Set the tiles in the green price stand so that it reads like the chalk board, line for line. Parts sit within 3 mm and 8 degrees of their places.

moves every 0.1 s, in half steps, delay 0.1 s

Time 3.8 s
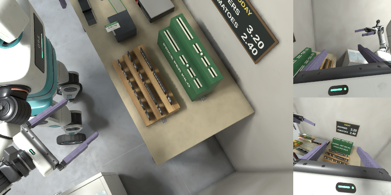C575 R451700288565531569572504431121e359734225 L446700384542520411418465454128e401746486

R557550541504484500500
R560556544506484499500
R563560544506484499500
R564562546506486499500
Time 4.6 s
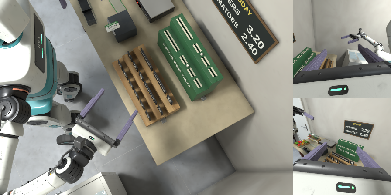C575 R478726308549522585585509449121e379731221 L446700384542520411418465454128e401746486

R556570544505494497500
R553572543505498497500
R550574542505500497500
R549576543504502498500
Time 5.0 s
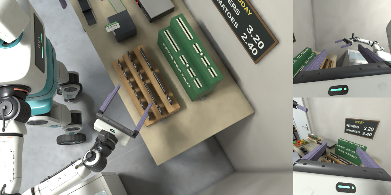C575 R490742318546517587587509452121e393730221 L446700384542520411418465454128e401746486

R545576544502504499500
R542578544500508500500
R540582543496512502500
R534584545495516503500
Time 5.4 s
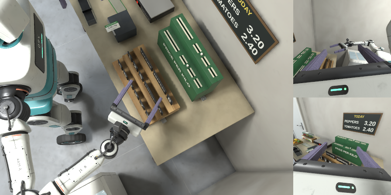C575 R499760328550517585585510448121e408732225 L446700384542520411418465454128e401746486

R531580543492518506500
R524580539490520507500
R519576537487524509500
R515576535484526513500e537554528
